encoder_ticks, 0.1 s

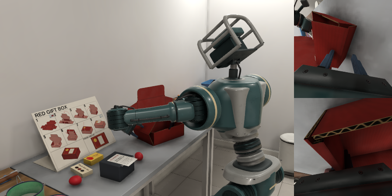R joints 84 34 -102 100 57 -68 77, 533 -130 803, 42 -1 -91, 3 100 0, 9. L joints 82 56 -97 94 126 -43 20, 514 159 862, 19 -72 -67, 2 68 -73, 54. Torso joints 326. Base. Camera -602 1022 1390, 75 -62 -23, -64 -76 -2
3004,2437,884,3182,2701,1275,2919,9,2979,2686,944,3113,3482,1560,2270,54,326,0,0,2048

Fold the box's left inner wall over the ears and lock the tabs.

2988,2433,874,3171,2680,1293,2926,0,3006,2647,922,3119,3430,1576,2340,76,325,0,0,2048
